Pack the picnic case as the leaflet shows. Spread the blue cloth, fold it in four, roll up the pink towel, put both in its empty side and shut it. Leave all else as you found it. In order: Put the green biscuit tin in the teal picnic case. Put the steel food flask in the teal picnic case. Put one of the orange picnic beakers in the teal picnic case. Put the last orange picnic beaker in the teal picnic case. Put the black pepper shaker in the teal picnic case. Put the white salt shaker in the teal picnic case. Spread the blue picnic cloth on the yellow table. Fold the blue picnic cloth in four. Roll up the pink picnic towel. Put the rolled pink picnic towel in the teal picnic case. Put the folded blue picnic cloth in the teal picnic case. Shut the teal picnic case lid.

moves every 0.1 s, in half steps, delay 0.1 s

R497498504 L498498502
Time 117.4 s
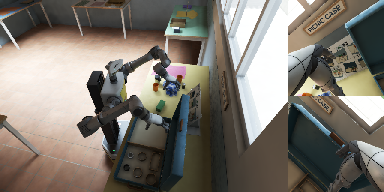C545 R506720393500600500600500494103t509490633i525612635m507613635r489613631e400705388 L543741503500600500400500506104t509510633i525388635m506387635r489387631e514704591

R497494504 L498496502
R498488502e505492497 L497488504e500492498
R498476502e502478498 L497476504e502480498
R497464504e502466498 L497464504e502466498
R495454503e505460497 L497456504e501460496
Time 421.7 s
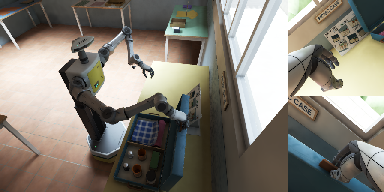C545 R546723399513599497596486475010t516537634i525564635m506563636r489564631e431707409 L495766577516599495407516532040t514477634i525421635m506421635r488421631e437688668

Rt500501500i500499500m500498499r500499499
Rt500505498i499497499m500497499
Rt501509496i499495497m500494498
R494498501t501511496i499493497 L498498500
R484496502501500496500t501510497
R471494506499500494500t501510497i499493498m500494498
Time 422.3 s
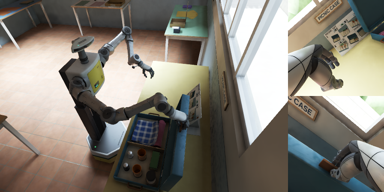C545 R546723399513599497596486475006t517539634i525561635m507561636r489564631e431707409 L495766577516599495407516532040t514477634i525421635m506421635r488421631e437688668

R450490511497500492500t501510497
R429488516498500488500t500510497
R408490523496500483500t500510497
R393494527497500481500t500510497
R385500528497500479500t500510497
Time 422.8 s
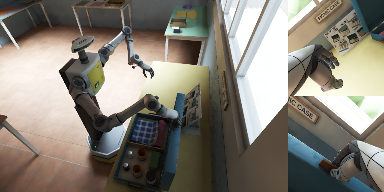C545 R536721401521598494594478475006t517539634i525561635m507561636r489564631e418715397 L495766577516599495407516532040t514477634i525421635m506421635r488421631e437688668

R381508530497500479500t500510497e392542449
R380516532495500479500t500510497
R383524530495500481500t500510497
R387532531497498481500t500510497
R389540529497498481500t500510497
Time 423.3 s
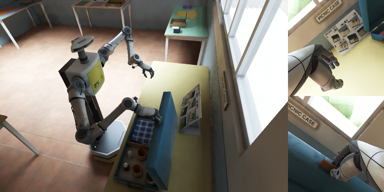C545 R504723409542590489587457477006t517539634i525561635m507561636r489563631e389727384 L495766577516599495407516532040t514477634i525421635m506421635r488421631e437688668

R391548529495500479500t501510497
R393554527495500479500t501511497
R397562528495500481500t501511497e386572518
R403568527495500481500t501511496i499495498
R408574525495500481500t501511496
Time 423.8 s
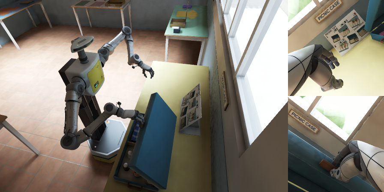C545 R478735416558580485577440480005t517538634i525560635m507560636r489562631e359743384 L495766577516599495407516533040t514477634i525421635m506421635r488421631e437688668

R410578524495500479500t501511496
R416586523495500479500t501511496
R420590521495500479500t501511496
R427594520495500477500t501511497e373596658
R433598517493500477500t501512497
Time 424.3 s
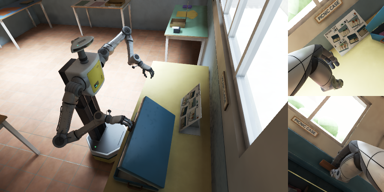C545 R456755422572567482565426483006t516538634i524560635m507560636r489562631e325769406 L495765577516599495407516532040t514477634i525421635m506421635r488421631e437688668

R443594514493500479500t501512497
R456586512495500481500t501512496
R462586511496498483500t501512496
R464592509497498481500t501512496
R468590510497500481500t501512496e565520687
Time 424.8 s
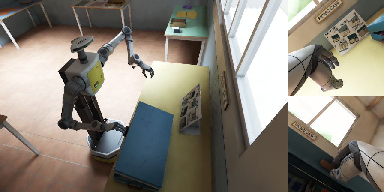C545 R444776425582553478551415487006t516538634i524560635m507560636r489562631e310791465 L495765577516599495407516532040t514477634i525421635m506421635r488421631e438688667

R475578509496500483500t501512496i500496499e544504605
R481562505498500486500t501512496e518498543
R485552504498500488500t501513496e510498516
R487544504497500490500t501513496e506502503
R492534503499498494500t501512496e503502496
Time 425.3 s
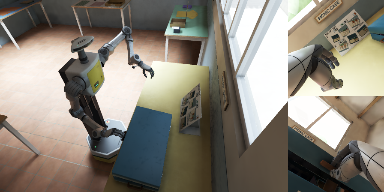C545 R438797426589539477537408490007t516537634i525560635m507560636r489562631e320793494 L495766577516599495407516532040t514477634i525421635m506421635r488421631e438688667

R494524501501498496500t501513496e501502492
R496518501501498496500e499500490
R496514501e495502489
R496508501500500498500e494502487
R498506502e492502487
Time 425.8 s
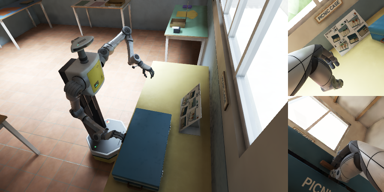C545 R437805427591533477532406491007t516537635i525560635m507560636r489562631e321794493 L495766577516599495407516532040t514477634i525421635m506421635r488421631e438688667

R498504502e494500487
R498504502498498498500e494500487
R498504502e494500485
R498504502e494500487
hold
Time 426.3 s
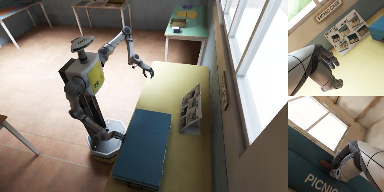C545 R437808427592531476530405492007t516537634i525561635m507561636r489562631e320794491 L495766577516599495407516532040t514477634i525421635m506421635r488421631e438688667

hold
Rt501511496i499493497m499492496
hold
R498500500500500500500
hold
hold
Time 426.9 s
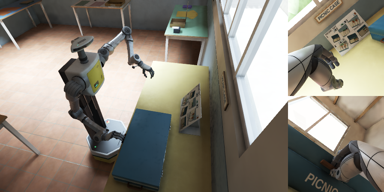C545 R437808427592530475529405493007t517539634i526562635m507562636r489562631e320794490 L495766577516599495407516532040t514477634i525421635m506421635r488421631e438688667

hold
Rt501507498i499495499m500495498
Rt500502499i500499499m500498499
Rt500499500i500500499m500501500
Ri500500499r500501500
Rt500499500i499500500r500502500
R500498498t500499500i500501500m500500499r500502500
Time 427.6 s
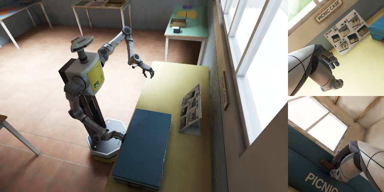C545 R436808427592530475529405493010t516538634i526564635m507564637r489563631e320794491 L495766578516599495407517532040t514477634i525421635m506421635r488421631e438688667

Rt499497500i500503500m500503499r500504500
Rt499493500i500507500m500508499r500507500
Rt499493500i499507500m500508499r500507500
Rm500504500
hold
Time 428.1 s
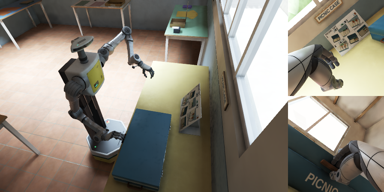C545 R437808427592531476530405492023t515531634i525570635m507571635r489570631e320794490 L495766577516599495407516532040t514477634i525421635m506421635r488421631e438688667

hold
R494498499
R483498504502498500500e480494495
R471500508e463488491
R454500512e447480491
R444498512e444474498
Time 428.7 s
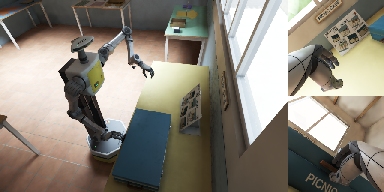C545 R434808428592531477530405492026t515529634i525572635m507572636r489572631e316793489 L495766577516599495407516532040t514477634i525421635m506421635r488421631e438688667

R438490510501500504500e443470506
R439480500503500508500e440466508
R439458485504500517500
R441438472507500525500
R442430466508500529500
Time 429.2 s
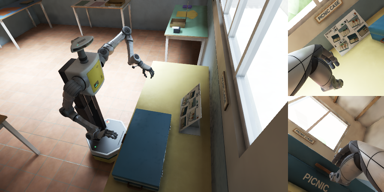C545 R419804429590538477536407490026t515529634i525572635m507572636r489572631e300784489 L495766578516599495407516532040t514477634i525421635m506421635r488421631e438688667

R446436468508500527500
R459452476505500521500
R476468485502500512500
R489484492
hold
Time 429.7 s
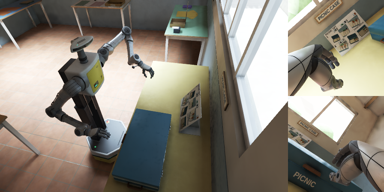C545 R408791422579557480556418486026t515529634i525572635m507572636r489572631e282771478 L495766577516599495407517532040t514477634i525421635m506421635r488421631e438688667

R498500500500500500500
hold
hold
hold
hold
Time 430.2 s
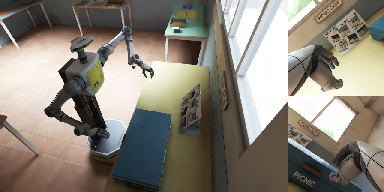C545 R407790422579558480556419485026t515529634i525572635m507572636r489572631e281770477 L495766577516599495407516532040t514477634i525421635m506421635r488421631e438688667

R498500498
hold
R498500498
hold
hold
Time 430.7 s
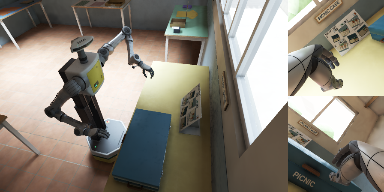C545 R407790422579558480556419485026t515529634i525572635m507572636r489572631e281770477 L495766577516599495407516532040t514477634i525421635m506421635r488421631e438688667

done
